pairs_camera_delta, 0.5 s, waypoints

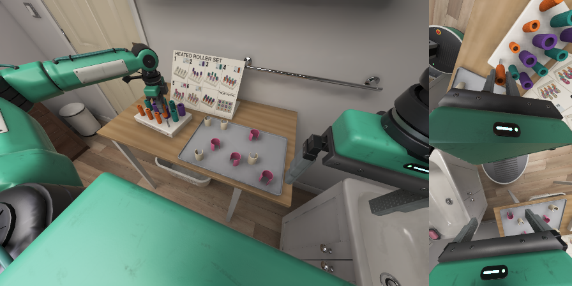R 179 71 216, -1 63 78, -92 -30 24, 110. L -236 -159 648, 0 63 77, 4 -77 63, 23. Camera 559, 0 -63 -77

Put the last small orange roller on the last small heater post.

R: position x=+0 y=+0 z=+0 | L: position x=+0 y=+20 z=+25 rotation rx=+0.3 ry=+0.0 rz=+0.0 grip=-5
